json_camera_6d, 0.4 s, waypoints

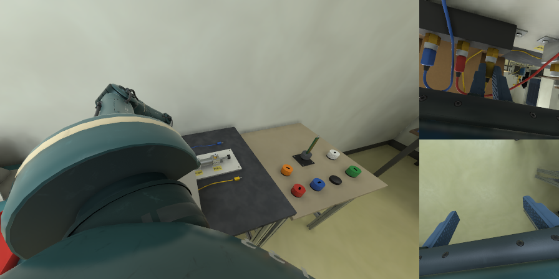R 494 409 -127, 0 76 65, -57 -53 62, 110. L -187 94 649, 23 93 -29, 96 -17 21, 13. Base. Head 55 41. Camera 585, 0 -76 -65
{"right": {"position": [0.494, 0.409, -0.127], "rotation": [-0.819, 0.373, -0.436, -0.573, -0.533, 0.622], "gripper": 0.110}, "left": {"position": [-0.187, 0.094, 0.649], "rotation": [-0.144, 0.332, 0.932, 0.962, -0.172, 0.211], "gripper": 0.013}, "base": [0.000, 0.000, 0.000], "head": [0.961, 0.708]}

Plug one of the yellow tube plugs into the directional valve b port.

{"right": {"position": [0.494, 0.407, -0.127], "rotation": [-0.819, 0.372, -0.436, -0.573, -0.532, 0.623], "gripper": 0.110}, "left": {"position": [-0.187, 0.095, 0.648], "rotation": [-0.149, 0.329, 0.933, 0.962, -0.169, 0.213], "gripper": 0.034}, "base": [0.000, 0.000, 0.000], "head": [0.947, 0.708]}
